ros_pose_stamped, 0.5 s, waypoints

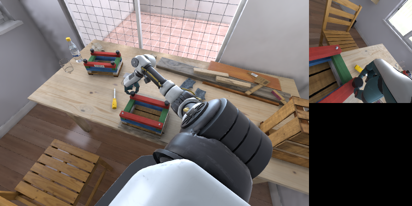R 486 -392 158, -1 0 -100, 63 78 0, 13, tips 14 27 124, 16 67 125, 7 44 72, -10 40 64, -21 39 58. Base. Head -51 54. Camera 39 -62 793, 37 -45 -81, -77 -64 0
pose: {position: {x: 0.4860, y: -0.3923, z: 0.1580}, orientation: {x: -0.332, y: -0.943, z: 0.002, w: 0.003}}
gripper: {position: 0.0134}
thumb: {thumb_x: 0.0137, thumb_y: 0.0268, thumb_z: 0.1236}
index: {index_x: 0.0157, index_y: 0.0666, index_z: 0.1250}
middle: {middle_x: 0.0067, middle_y: 0.0437, middle_z: 0.0721}
ring: {ring_x: -0.0100, ring_y: 0.0398, ring_z: 0.0640}
little: {little_x: -0.0212, little_y: 0.0394, little_z: 0.0576}
base: {forward: 0.0000, left: 0.0000, turn_left: 0.000}
head: {pan: -0.882, tilt: 0.939}

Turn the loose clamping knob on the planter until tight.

pose: {position: {x: 0.4832, y: -0.3914, z: 0.1589}, orientation: {x: -0.734, y: -0.679, z: -0.001, w: 0.001}}
gripper: {position: 0.0000}
thumb: {thumb_x: 0.0178, thumb_y: 0.0489, thumb_z: 0.1171}
index: {index_x: 0.0186, index_y: 0.0432, index_z: 0.1166}
middle: {middle_x: 0.0067, middle_y: 0.0438, middle_z: 0.0664}
ring: {ring_x: -0.0099, ring_y: 0.0403, ring_z: 0.0585}
little: {little_x: -0.0210, little_y: 0.0397, little_z: 0.0535}
